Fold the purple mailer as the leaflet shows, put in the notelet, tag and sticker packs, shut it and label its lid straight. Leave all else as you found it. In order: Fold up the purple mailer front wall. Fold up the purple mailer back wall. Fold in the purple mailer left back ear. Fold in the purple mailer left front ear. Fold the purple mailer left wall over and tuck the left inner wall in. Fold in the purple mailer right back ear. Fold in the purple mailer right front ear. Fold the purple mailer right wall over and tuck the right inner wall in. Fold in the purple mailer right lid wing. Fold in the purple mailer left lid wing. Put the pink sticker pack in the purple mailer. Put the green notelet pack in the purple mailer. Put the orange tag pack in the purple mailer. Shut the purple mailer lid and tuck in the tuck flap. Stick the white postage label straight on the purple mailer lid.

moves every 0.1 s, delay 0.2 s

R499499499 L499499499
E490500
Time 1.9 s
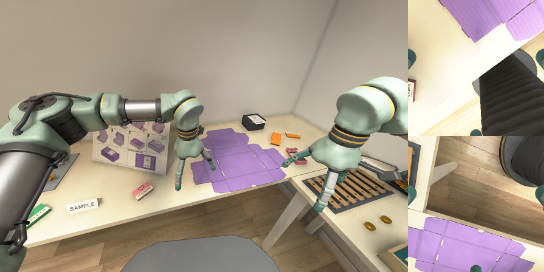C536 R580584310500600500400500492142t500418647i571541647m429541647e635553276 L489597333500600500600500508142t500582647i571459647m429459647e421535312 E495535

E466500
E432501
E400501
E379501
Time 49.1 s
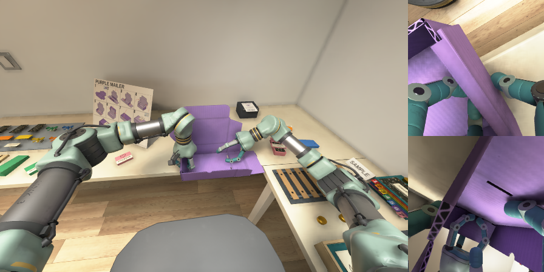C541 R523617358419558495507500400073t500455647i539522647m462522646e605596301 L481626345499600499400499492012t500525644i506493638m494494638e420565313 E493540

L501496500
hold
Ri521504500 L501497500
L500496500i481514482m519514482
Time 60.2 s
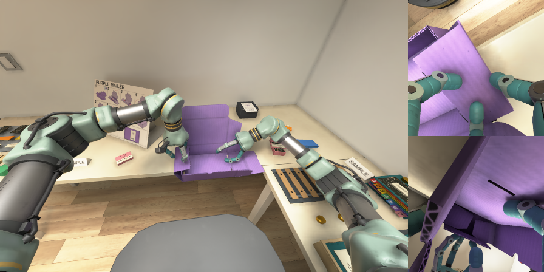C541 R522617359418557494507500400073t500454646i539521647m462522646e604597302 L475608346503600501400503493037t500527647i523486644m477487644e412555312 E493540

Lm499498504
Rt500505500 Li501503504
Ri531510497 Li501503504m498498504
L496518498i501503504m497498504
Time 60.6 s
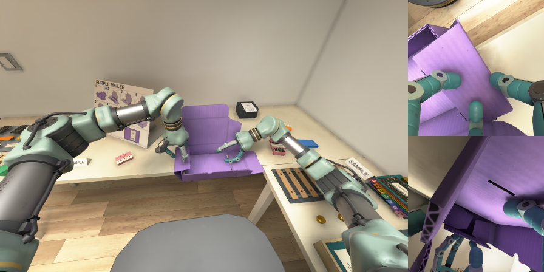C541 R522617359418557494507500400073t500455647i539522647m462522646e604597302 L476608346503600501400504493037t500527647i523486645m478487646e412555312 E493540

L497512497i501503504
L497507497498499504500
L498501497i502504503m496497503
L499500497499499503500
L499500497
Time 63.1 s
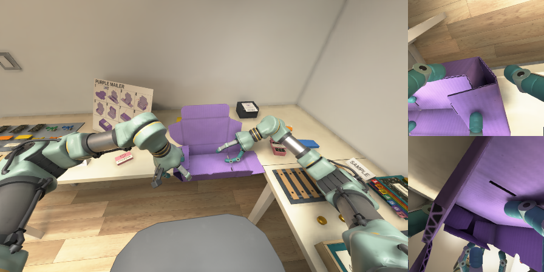C541 R523617358418557494507500400074t500455647i539523647m462522646e605597301 L477610326519595524408526470075t500545647i540477647m460477647e398568302 E493540

L505504508513502502500m503501500
L507500516508503501500
L509498519504504500500
L514497518501505500500
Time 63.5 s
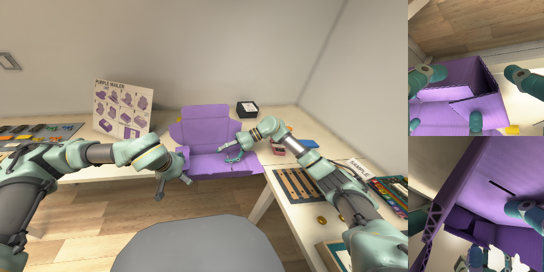C541 R523617358418557494507500400074t500455647i539523647m462522646e605597301 L478612327518590539408529475073t500545647i539477647m462478647e399568303 E493540

L518498514499505500500
L521499511495505502500m499500500
L520501508490504503500t500499500m498499500
L515502506484503505500t500498500i498498500
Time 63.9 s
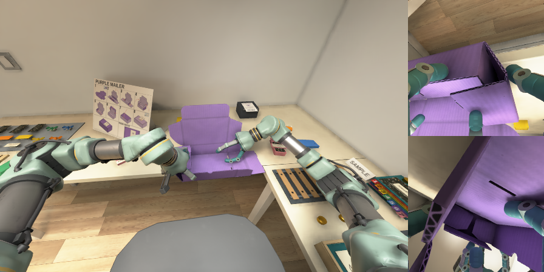C541 R523617358418557494507500400074t500455647i539523647m462522646e605597301 L483611332519590538406528480074t500546647i540479647m463478647e403568305 E493540

L510503505479501506500
Ri530506497 L505504505478501507500i497498500
L503503504478501507500
L501502502484501505500t500498500i497498500
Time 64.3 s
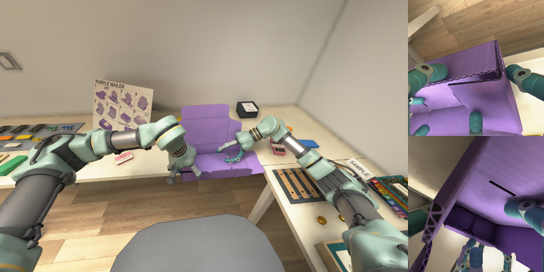C541 R523617358418557494507500400074t500455647i539523647m462522646e605597301 L487613333514597520404518478075t500546647i540478647m461477647e411566309 E493540

Lt500497500
Ri531506498 L500500500i497498500
hold
hold
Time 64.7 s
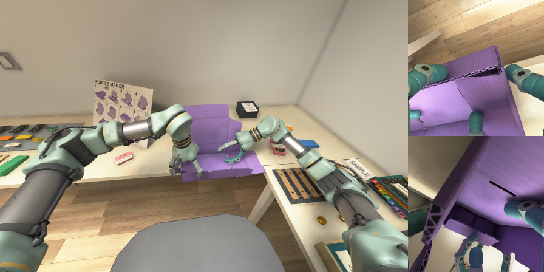C541 R523617358418557494507500400074t500455647i539523646m462522646e605597301 L487613333510599506403511477075t500546647i539478647m461477647e415564311 E493540

hold
Ri530506498 L499500501494500502500
L499501503487501502500t500497499
L499499504481503501500m500501500
L498496504478504499500t500497499i497499500
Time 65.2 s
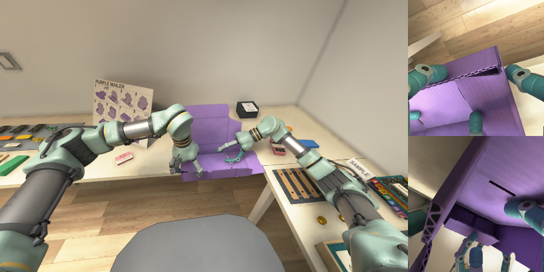C541 R523617358418557494507500400074t500455647i539522646m462522646e605597301 L487614334509600503403509477075t500546647i539477647m461477647e416563312 E493540

L498493506479506497500t500497500
L498492509483506496500
L497495515490506498500
L497499519499506500500i497501499
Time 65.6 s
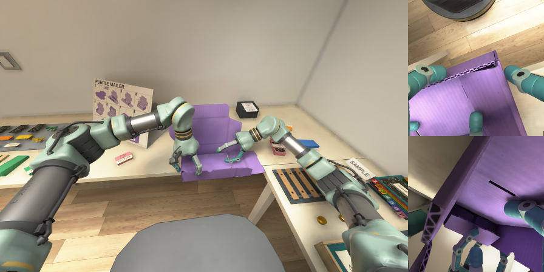C541 R522617358418557494507500400074t500455647i539523646m462522646e604597301 L487613334509598481402505480074t500544646i539476647m461478647e420561313 E493540

L497505519508506503500
L497509518516505505500t500498500m500499500
Rt500503499 L497513517520505507500i491502500
L497516516521504507500t500495499i489503500m506503499
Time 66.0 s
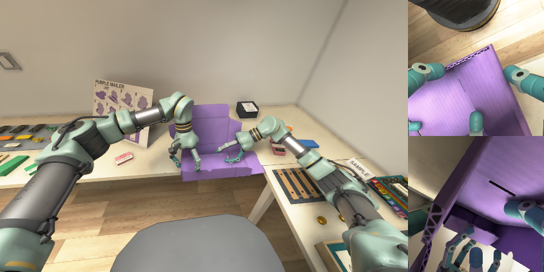C541 R522617358418557495506500400074t500455647i539522646m462522646e604597301 L486612339507597478401505487078t500544647i547475646m461478647e423559314 E493540

L497516513517502506500t500488498i476509500m515509497
L497516510t500479495i459516496m525515492
Ri529508499 Lt500472491i448522492m529517487
Lt500478494i453519496m515509494
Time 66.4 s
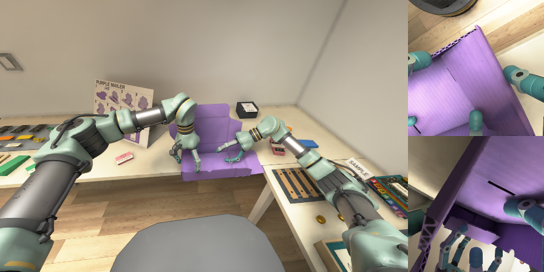C541 R522617359418557495507501400074t500455646i540521646m462522646e604597302 L486613344503600493400503492080t500543646i562473643m470483645e422558315 E493540

Lt500484496i460516499m498499502
Rt500504500i529509498 Lt500489498i465513501m486492508
L499514508t500494499i471509502m483490507
Ri529509498 L499511507506499502500t500495500i473508503m486492505
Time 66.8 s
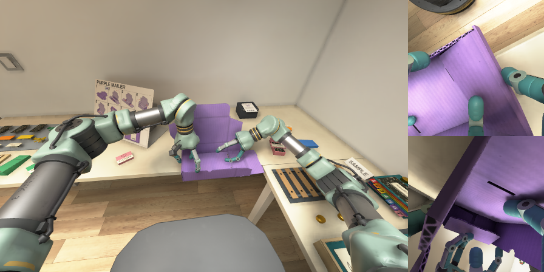C541 R523617359418557495507501400074t500454646i540521647m462522646e604597303 L486613344504600493400504492066t500541646i561472643m487492639e422558316 E493540

L498506505505499499500t500496499i475506503m489494502
Ri529509498 L498502503503499496500t500497499i476505503m493496501
Rt500504500 L498498501502499495500i477504504m495497501
L498494499501499494500t500495499i476505503m498499500
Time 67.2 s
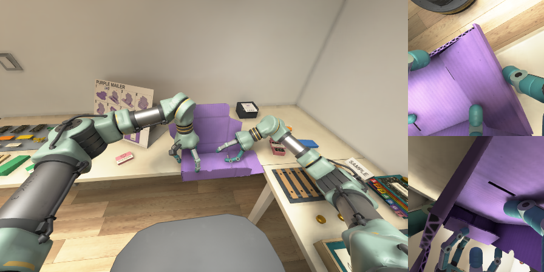C541 R523617359418557494507500400073t500455646i539522647m462522646e604597302 L486613344506600492401506491080t500543647i562473643m470483645e421559315 E493540

L499491498500498494500t500491499i472508502m504503499
L499491498t500487498i467511499m511506497
Ri530507498 L500494499t500483496i465513496m514508495
L501501501505500503500t500486497i474510497m508505498
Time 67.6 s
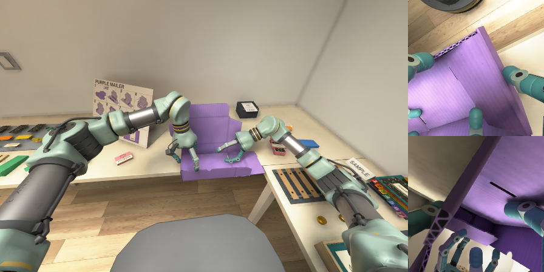C541 R523617358418557494506499400073t500455647i538523647m462522646e605597301 L485611343513599491401512491076t500543646i555475646m470483645e417560312 E493540

Ri531507497 L503510502508501509500t500505500i506496502m484491504
L503515504509502512500t500507501m479488505
Ri531506497 L503513503t500507500m478487503
L500509501t500504500m485492500
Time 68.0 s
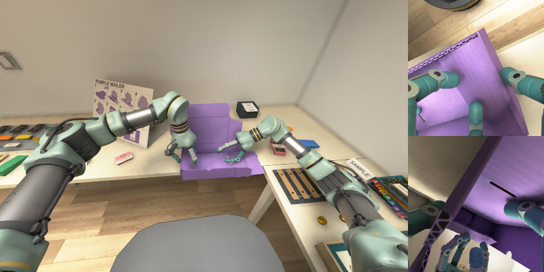C541 R523617358418557495506500400073t500455647i538523647m462522646e605597300 L485612343509599495401509491058t500543646i531482645m472484645e419559313 E493540

Lt500501500
Lt500499500m497499500
Ri532506497 Lt500498500m505503500
R499499499500500500500 L499499499t500497500m507504500
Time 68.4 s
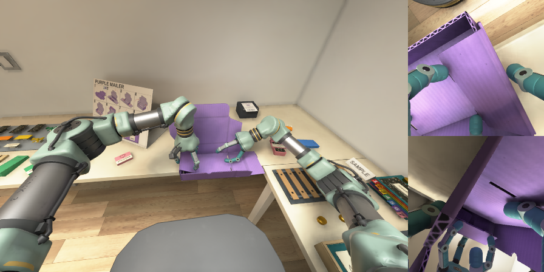C541 R522617358418557495506500400073t500455647i538523647m462522646e604597300 L485615344503600499400503492081t500548647i539478647m454473647e421559313 E493540

hold
hold
Lm503502500
hold
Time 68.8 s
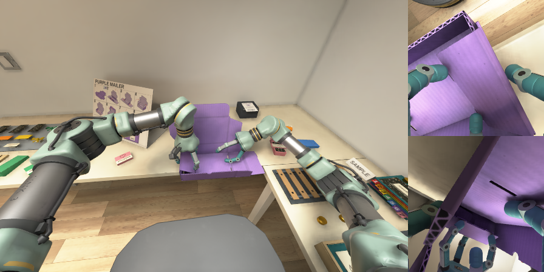C541 R522617358418556494506499400075t500455647i541524647m462522646e605597300 L485615344503600499400503492076t500546647i539478647m459476647e421559313 E493540

Ri526504497 Lt500498500m503502500
Ri525503497
R499509498502499498500i524502497 L499502500500500501500m502502500
R498516497503499497500i523502497 L498505500501500503500
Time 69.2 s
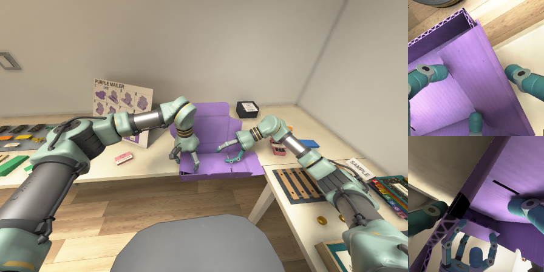C541 R522616358417556494506498400076t500455647i543525647m462522646e605597300 L485615344503600499400503492075t500546647i539478647m461477647e421559313 E493540

R498518497t500503499i522501498 L498506500
R498516497503499497500 L498504500m501502500
Ri525501499 L499502500500500501500t500498499m501502500
Ri526500499
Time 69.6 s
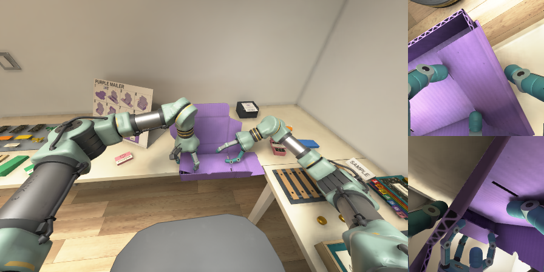C541 R523617358418557494506500400074t500455647i539525646m462522646e605597301 L485616344501600500400501492074t500545647i539478647m462477647e421559314 E493540

L499501500
Lt500499500m500502500
Ri528500500
Ri529499500 L499495499500501495500m500501500
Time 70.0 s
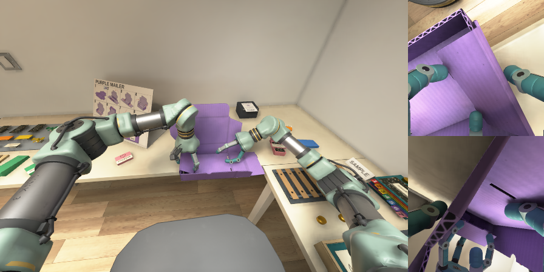C541 R523618358419558495507500400073t500455646i537524646m462522646e605597301 L485617345500600500400500492073t500544646i539478647m462478646e422559314 E493540

Rt500504500 L498489499499502488500
L497483495499503482500t500499500m499501500
Ri530499500 L496481491499504479500t500499500
Ri531498499 L497483484500505481500
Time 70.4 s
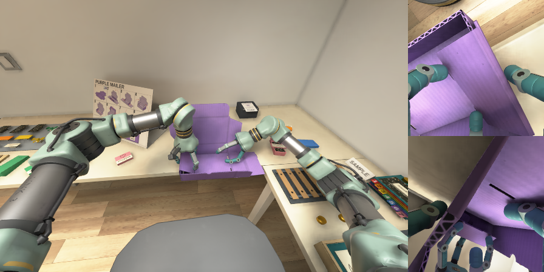C541 R523618358419559494507500400073t500454647i537524646m462522646e605596301 L485614344509600500401509494073t500545646i539478647m462478646e417561313 E493540

L498487478501505486500m500499500
Ri532498499 L499492473502505491500
L500496470503505496500t500498500
L501499473508503500500
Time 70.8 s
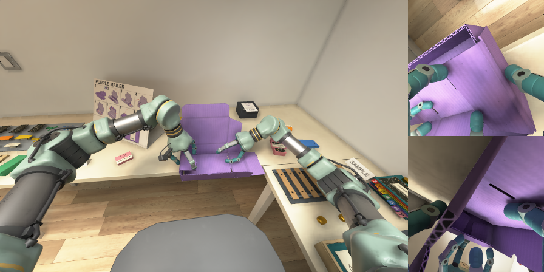C541 R523618358419559494507500400073t500454647i537524646m462522646e605596301 L485610339526597499403526499074t500546647i539478647m461478646e408565308 E493540

Ri533497499 L502502478513501503500
L502505485518499505500
Rt500505499 L502506491521498506500
Ri534497498 L501505499517495505500
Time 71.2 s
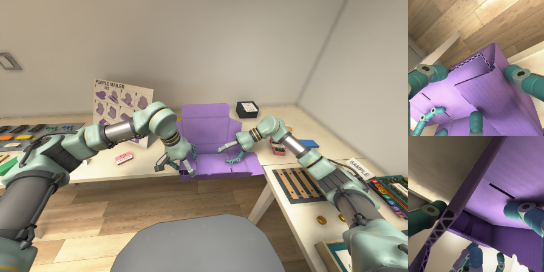C541 R523618358419559494507500400073t500454647i537524647m462522646e605596301 L485610332525596510403524504074t500545647i539478647m461478646e405566307 E493540

L500503508510491502500t500498500
Ri535497497 L500502513500489501500
Rt500505500i535497497 L500502515492490502500
L501503512486492504500t500498500
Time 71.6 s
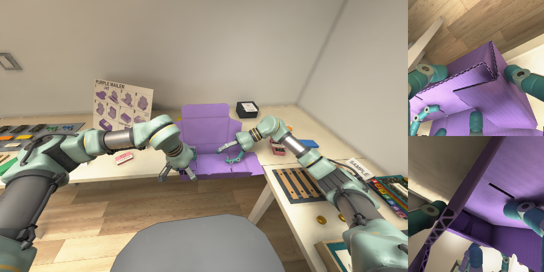C541 R523618358419559494507499400073t500454647i537523647m462522646e605596302 L485612333519595524402520500074t500545647i540478647m461478646e406566308 E493540

Rt500506500 L501503509482495507500i498499500
Ri536496496 L502504506480497508500
L502504505479498509500i497499500
Rt500506499 L501503503483498507500
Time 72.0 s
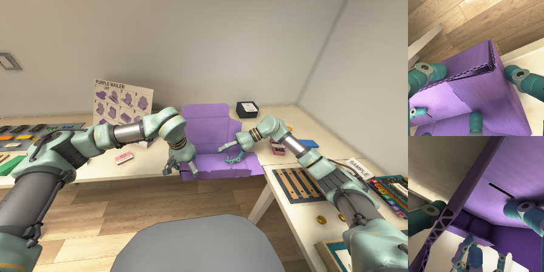C541 R523618358419559494507499400073t500454647i537523647m462522646e605596302 L485613336512599510401513490074t500545647i541478647m462478646e412564311 E493540

Ri536496496 Li496499499
Ri537496496 Lm499499500
hold
Li496498500
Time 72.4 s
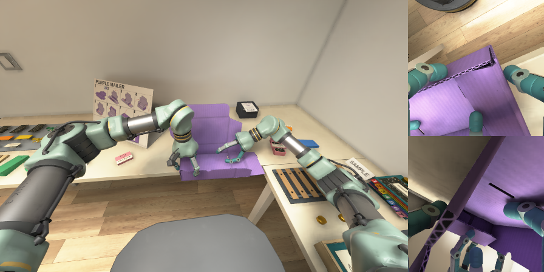C541 R523618358419559494507499400073t500455647i538523647m462522646e605596301 L485614336506600496401505488073t500544647i540478646m461478646e417561313 E493540

Ri537496496
Ri538496496 Li498499500m501501500
L498502499496503500500i500499500m508505500
L496504498490506500500m510506500
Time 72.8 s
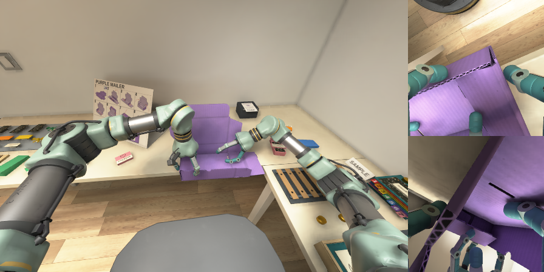C541 R523618358419558494507499400073t500455647i538523647m462522646e605596301 L485614336506600495401505488073t500544647i539477646m461477646e417561313 E493540

L494506496486508500500m510506500
Ri538495496 L493506496487507500500t500496500i496503500m501501500
Ri539495496 L493506496489506500500t500481496i477515494m514509495
Ri539495495 L494505496491506500500t500468489i461523483m532519482
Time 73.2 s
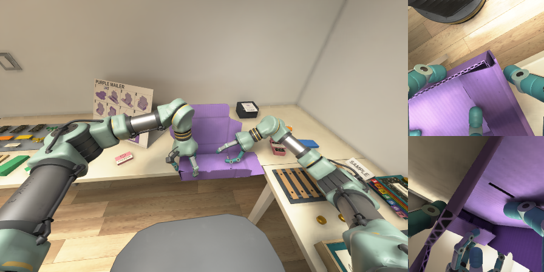C541 R523618358419558494507499400073t500455647i538523647m462522646e605596301 L484616335505599484400504494067t500543647i539477646m470482647e419561313 E493540

L494504497493505500500t500465484i458524476m539523474
Rt500506499 L495503498494505499500t500472487i466519480m524515484
Ri539496495 Lt500468485i464525476m506506501
L498502500t500473488i469526479m489498513
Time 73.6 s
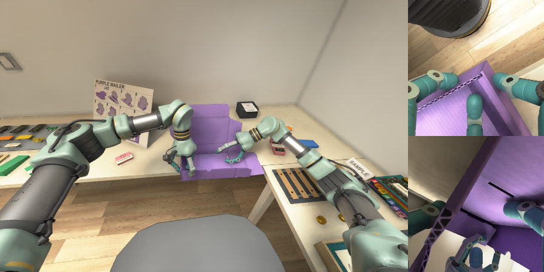C541 R523618358419558494506499400073t500454647i538522647m462522646e605596301 L483617333503597475400504500024t500528643i524483643m503499628e420561314 E493540

Ri540496495 L499501501499500500500t500478491i474525483m482495515
Lt500485494i481520489m479494513
Lt501489496i485514492m485497507
Lt501480490i474519483m509508493
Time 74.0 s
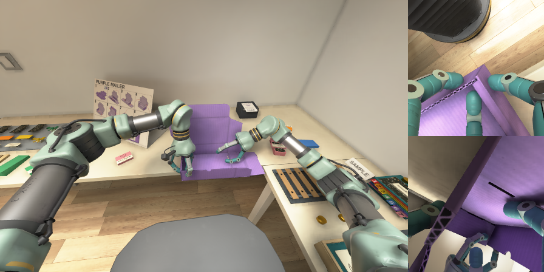C541 R523618358419558494506499400073t500454647i538522647m462522646e605596302 L482617333503596473400504502025t500524644i523489644m490493642e420561314 E493540

Li472518482m518511487
Lt501485493i479514488m510506493
Ri540496495 Lt501492497i487510493m489496505
Lt501494498i490509495m481493509
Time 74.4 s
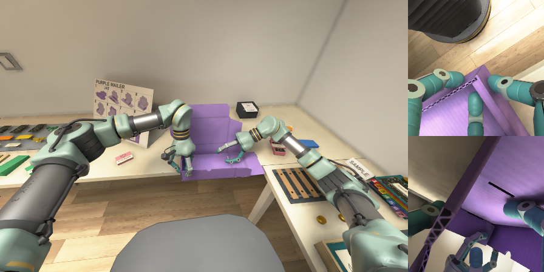C541 R523618358419558494506499400073t500454647i538522647m462522646e605596302 L482617333503596473400503502019t500523644i523489644m497497638e420561314 E493540

Lt501497500i494506497m482493508
Ri541496494 Lt501498500i495503498m491496503
Lt501500500i496500499m497499500
Lt500501500i497497500m499500499
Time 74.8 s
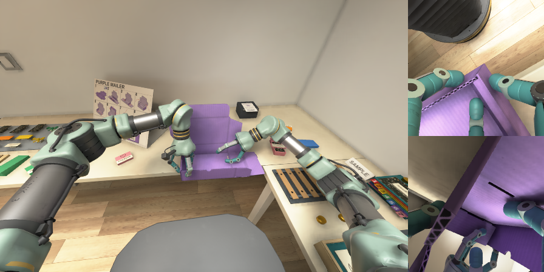C541 R523618358419558494506499400073t500454647i538522647m462522646e605596302 L482617333503596473400503501034t500526645i525490645m480489646e420561314 E493540

Ri541497494 Lm501501499
Rt500507498 L499499498504503500500t500490497i486504495m513508494
L497497496509507500500t500478490i472512484m526515483
L496497495512509500500t500470484i464517475m532519475
